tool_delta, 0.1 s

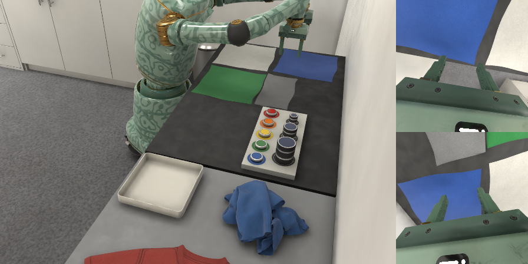R 388 688 1446, 0 100 -1, -94 0 33, 64. L 451 686 1617, 0 100 0, -94 0 34, 67. Base. Camera 1553, 0 61 79, 100 0 0

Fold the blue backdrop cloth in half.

R501479510500500502500 L502477509500500501500
